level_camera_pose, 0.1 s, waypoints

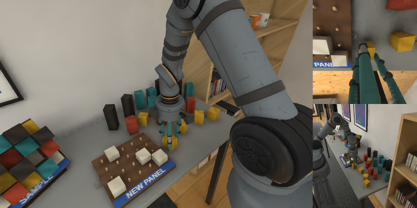R 29 506 464, 0 100 0, 9 0 100, 51. Base. Camera 557, -3 57 82, 100 5 0
R507627366500600500509500600051 B500500500

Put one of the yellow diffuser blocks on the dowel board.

R507626366500600500509500600032
